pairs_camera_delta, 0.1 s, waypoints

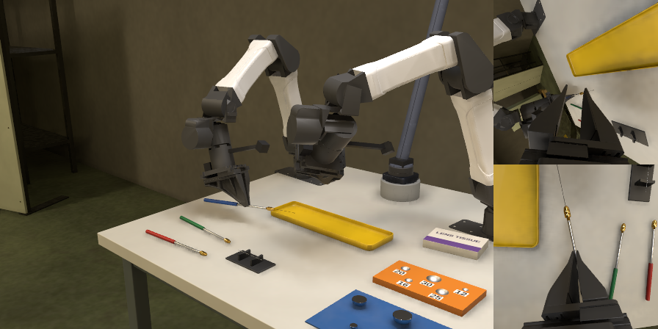R -1 88 1285, 20 98 -8, -55 5 -83, 4. L 173 22 1178, -24 46 85, -4 87 -48, 28. Camera 498, -4 -96 -28

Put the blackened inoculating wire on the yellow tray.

R: position x=+7 y=-24 z=-10 rotation rx=-13.8 ry=-11.2 rz=+1.7 grip=-4 | L: position x=+0 y=+0 z=+0 rotation rx=+0.3 ry=-0.1 rz=-0.1
